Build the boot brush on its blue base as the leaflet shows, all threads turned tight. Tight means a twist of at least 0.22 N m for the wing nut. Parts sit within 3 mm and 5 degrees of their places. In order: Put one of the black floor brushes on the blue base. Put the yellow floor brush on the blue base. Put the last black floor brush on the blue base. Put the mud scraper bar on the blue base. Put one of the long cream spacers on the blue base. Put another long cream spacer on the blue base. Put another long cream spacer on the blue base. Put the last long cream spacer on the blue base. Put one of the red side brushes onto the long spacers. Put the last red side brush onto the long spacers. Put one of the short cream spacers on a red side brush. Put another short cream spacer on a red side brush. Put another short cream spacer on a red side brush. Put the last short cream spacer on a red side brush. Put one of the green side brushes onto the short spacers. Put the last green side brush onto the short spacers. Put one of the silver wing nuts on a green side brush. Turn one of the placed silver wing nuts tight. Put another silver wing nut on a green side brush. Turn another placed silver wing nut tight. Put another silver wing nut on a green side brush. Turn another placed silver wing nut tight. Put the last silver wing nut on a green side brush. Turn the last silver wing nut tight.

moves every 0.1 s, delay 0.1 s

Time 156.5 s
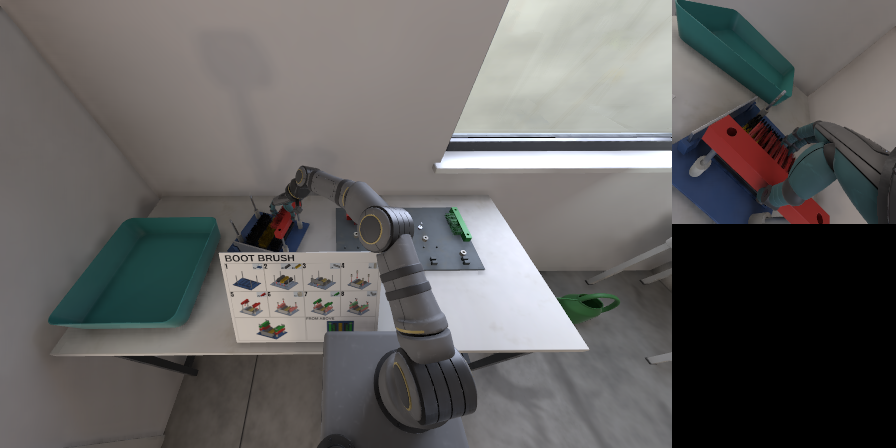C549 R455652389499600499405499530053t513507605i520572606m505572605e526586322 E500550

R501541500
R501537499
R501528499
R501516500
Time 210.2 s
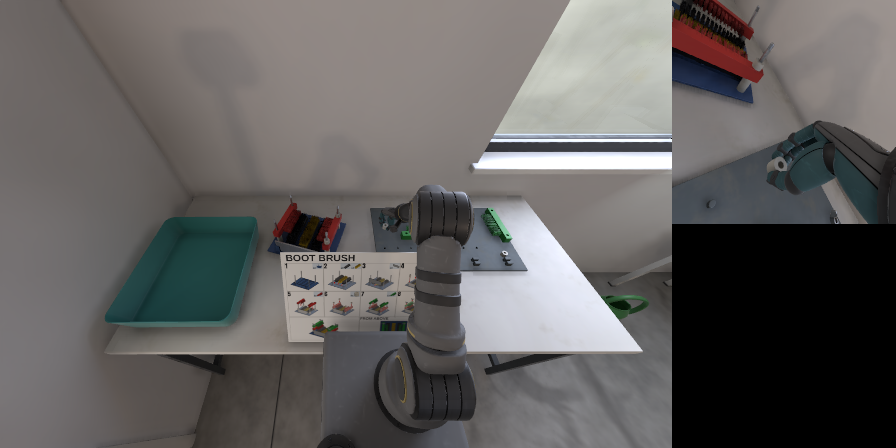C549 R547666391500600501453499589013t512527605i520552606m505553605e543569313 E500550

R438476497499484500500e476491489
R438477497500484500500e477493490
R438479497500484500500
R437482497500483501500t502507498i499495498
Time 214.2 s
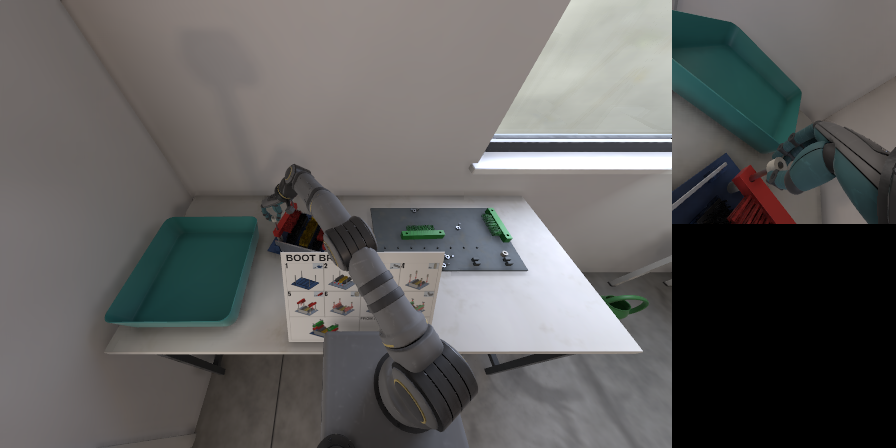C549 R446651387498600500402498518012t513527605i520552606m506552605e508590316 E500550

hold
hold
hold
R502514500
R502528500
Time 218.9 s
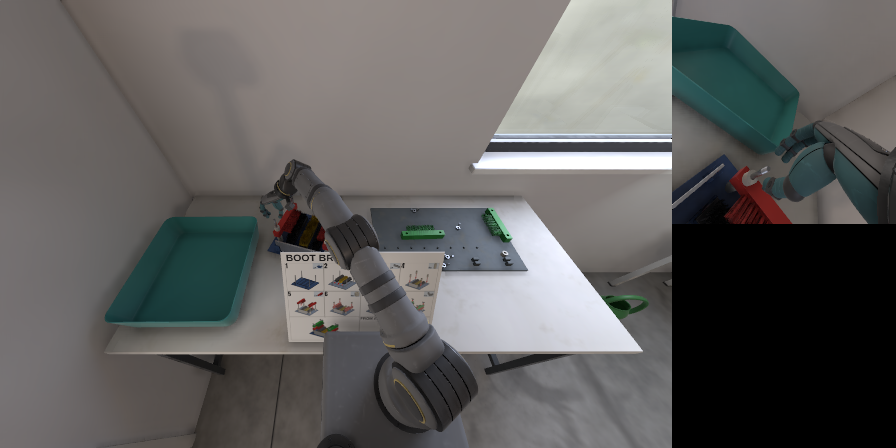C549 R447647387498600499402499519030t513518604i520560605m506560605e509589316 E500550

R568511538494527493500
R594515547492536491500e531502515
R619517550491545490500e541501518
R643518549491553490500e551501517
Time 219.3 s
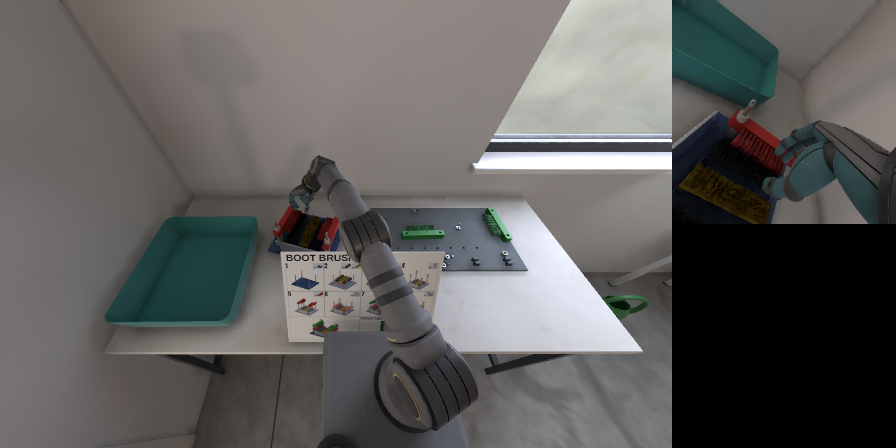C549 R481653403506599488420512559030t513518604i520560605m506560605e520589321 E500550

R664518541492560490500e557500513
R680517527494565491500e563500510
R696518510496568491500t494494501e567501503
R696513491500568491500e568500496
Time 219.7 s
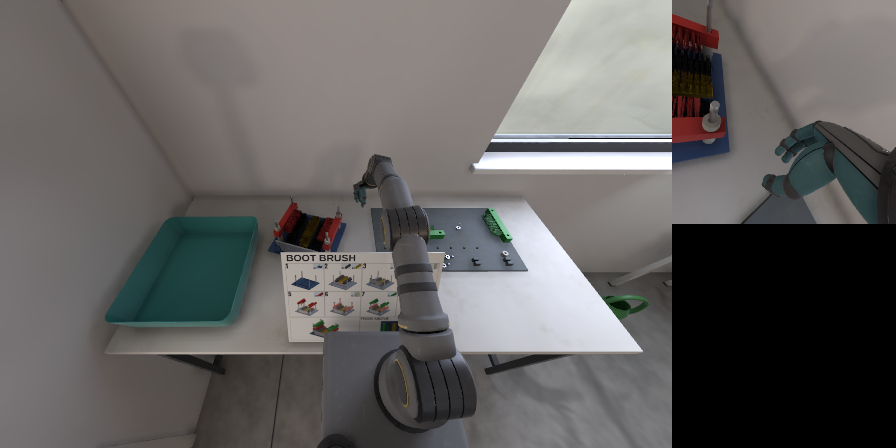C549 R535659414503597475478525594028t514519604i520560605m506560605e536590325 E500550

R692509471503567491500e567499489
R683506453506564491500e564499483
R669504439507560491500e559501478
R650501431509554491500e552500475
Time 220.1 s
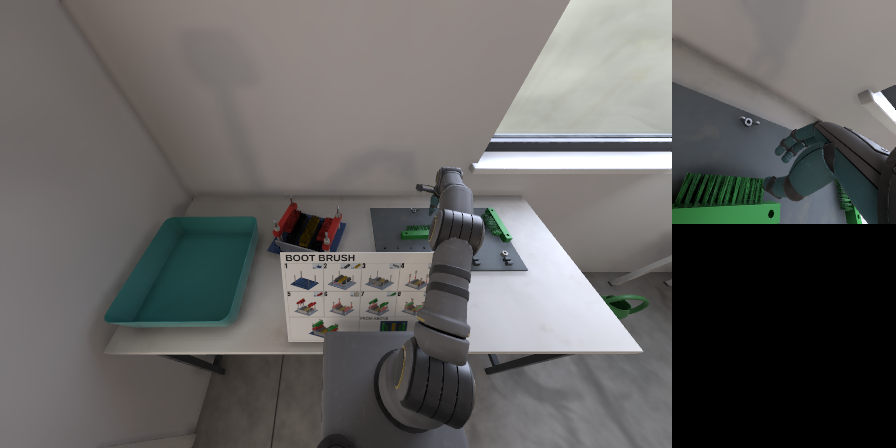C549 R604662403493598480559520578029t513519604i520560605m506560605e561590322 E500550

R628500428509547491500e545500474
R605499430508539491500e536500475
R581498439507531492500e528500478
R558498452506523494500e520500482
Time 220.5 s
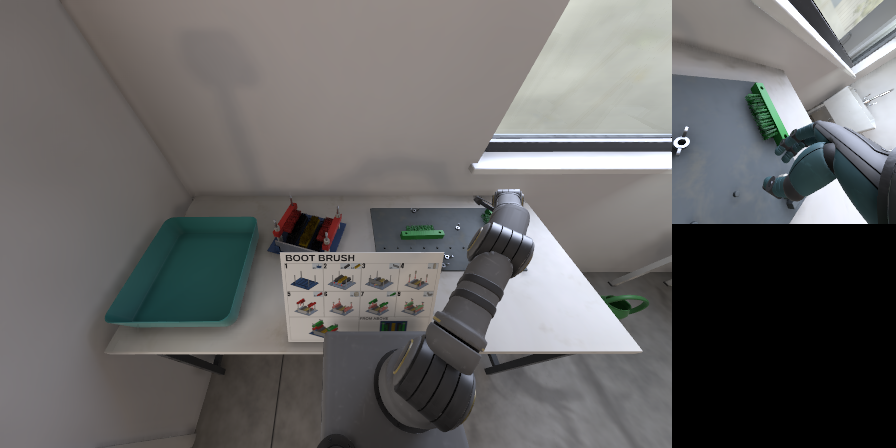C549 R650663378496600495594506534029t513519604i520560605m506560605e579590312 E500550

R535498469504514496500e512500489
R517499484502507498500e505500495
Re501500499
hold
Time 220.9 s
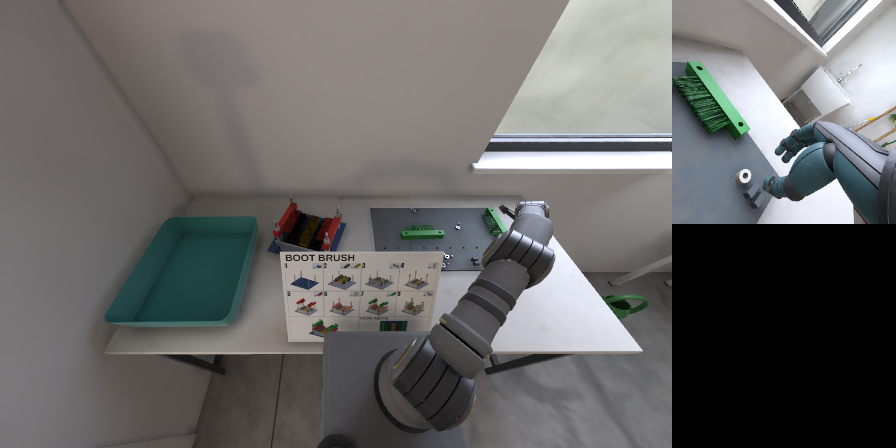C549 R663662367499600500599501517029t513519604i520560605m506560605e584590307 E500550

hold
hold
hold
R498500501
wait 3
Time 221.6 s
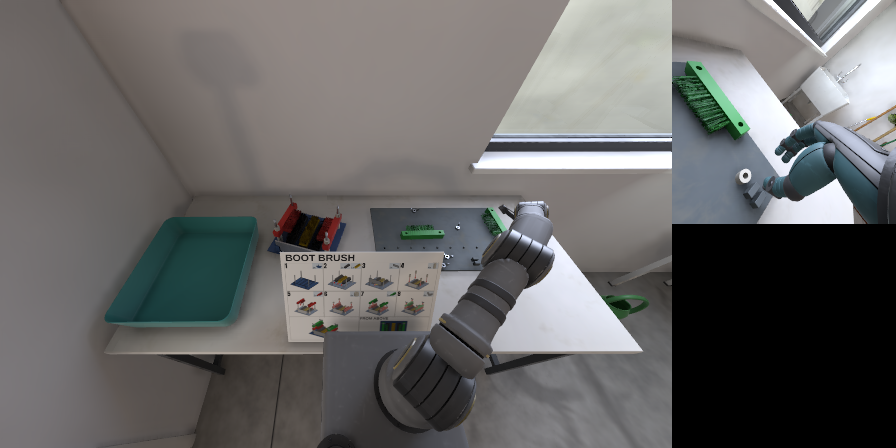C549 R663662367500600500599500517029t513519604i520560605m506560605e584590307 E500550

R500512500499500499500
R500524500
R500531500
R500528500
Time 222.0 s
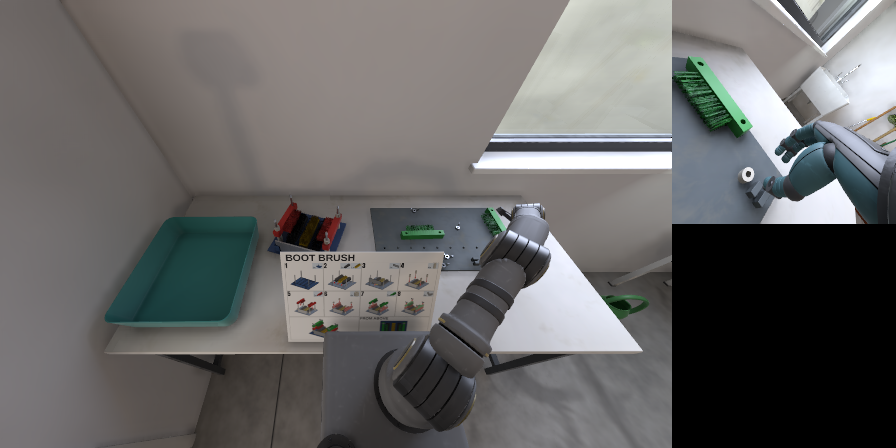C549 R663668367500600499599500517029t513519604i520560605m506560605e584594309 E500550

R499518500
R499508500
hold
R500500500
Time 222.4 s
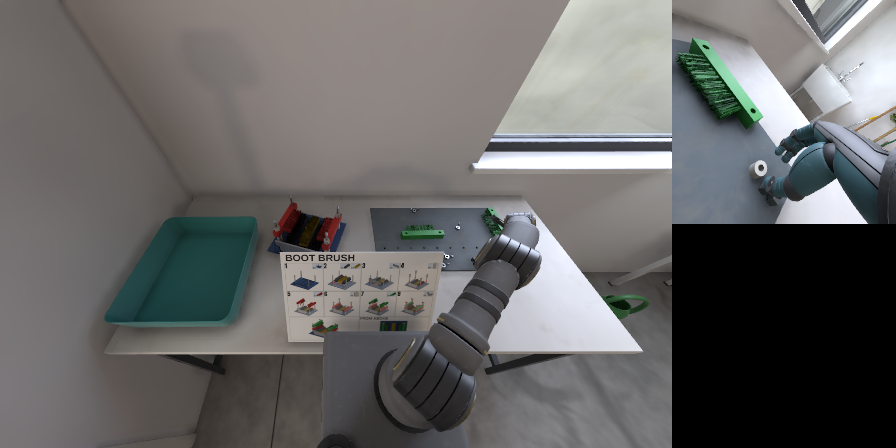C549 R662674367500600499599500517029t513519604i520560605m506560605e585597310 E500550

hold
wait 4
R500508504
R499517507501501500500
R499522507
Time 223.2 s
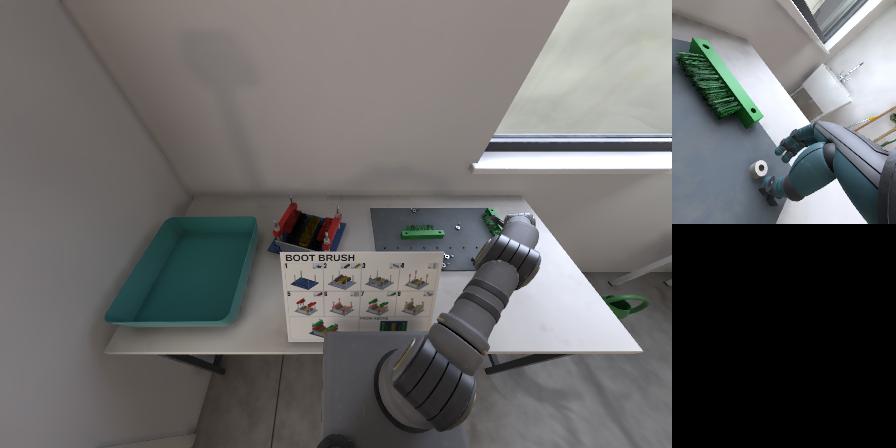C549 R663675367500600499599500517029t513519604i520560605m506560605e585598310 E500550

R500519504
R500512501
hold
hold
